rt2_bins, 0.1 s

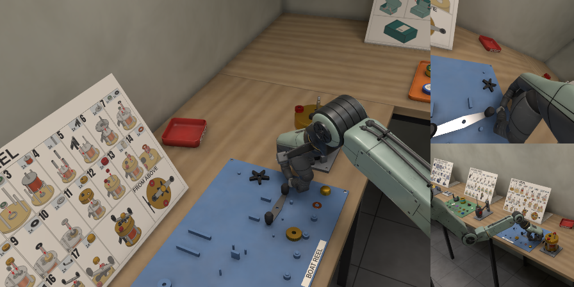R 735 45 8, 0 0 -100, 98 -20 0, 3, tips 22 38 129, 25 66 131, 8 53 78, -13 51 69. Base. Camera 185 474 635, 73 -33 -60, -47 -88 -8

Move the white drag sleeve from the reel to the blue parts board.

0 128 128 128 128 128 128 255 128 128 128 128 128 128 128 128 128 128 128 128 128 128 128
